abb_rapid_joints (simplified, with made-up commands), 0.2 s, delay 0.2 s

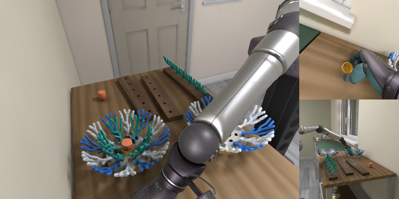R joints -36 87 -32 31 22 28 43, 770 363 25, 4 25 -97, 99 -17 0, 26, tips 15 18 124, 15 74 126, 6 44 74, -10 40 66, -21 39 60. Torso joints 729. Base. Camera 810 531 508, -25 -78 -57, -94 34 -6
MoveAbsJ [-36.5,87.3,-32.3,30.9,22.3,28.4,43.3], v10, fine, tool0;
g_MoveTo 26.0;
Set_thumb [14.8,17.6,124.5];
Set_index [15.1,73.5,125.7];
Set_middle [5.9,43.6,74.2];
Set_ring [-9.7,39.8,66.0];
Set_little [-21.0,38.9,59.8];
Set_torso [729.4];
Set_base [0.0,0.0,0.0];

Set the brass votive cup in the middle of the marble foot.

MoveAbsJ [-37.6,83.0,-31.3,36.4,22.4,27.4,41.3], v150, fine, tool0;
g_MoveTo 9.1;
Set_thumb [16.0,32.8,122.4];
Set_index [17.2,59.2,122.6];
Set_middle [6.0,43.6,69.4];
Set_ring [-9.6,39.8,61.3];
Set_little [-20.2,39.4,55.0];
Set_base [-0.2,0.0,0.0];
